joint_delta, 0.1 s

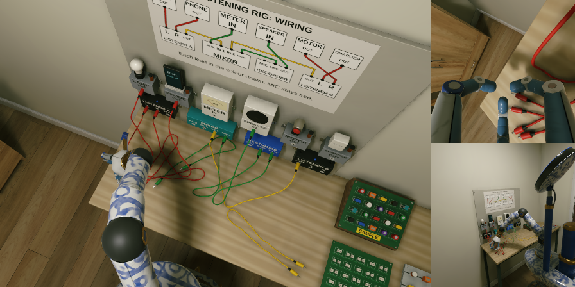R joints -38 30 -9 105 57 40 77, 450 379 63, 1 56 -83, 2 -83 -56, 26, tips 0 -21 132, 18 10 132, -18 10 133. Torso joints 461. Base. Camera 199 -93 1282, 35 13 -93, 38 -92 1

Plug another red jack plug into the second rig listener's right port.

R506543519474512500473499t500500500i500500500m501500500 B500500500
